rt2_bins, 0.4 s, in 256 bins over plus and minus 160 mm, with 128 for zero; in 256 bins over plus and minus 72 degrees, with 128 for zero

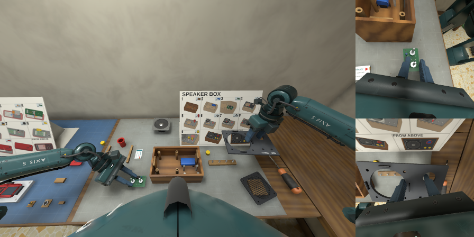R 437 -333 154, -1 1 -100, 23 -97 -1, 46. L 300 194 44, -16 -65 -74, -97 23 1, 24. Base. Head 0 43. Camera 112 0 570, 73 0 -68, 0 -100 0

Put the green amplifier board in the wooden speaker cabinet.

0 128 128 128 128 128 128 171 128 128 129 128 128 128 255 128 128 128 128 128
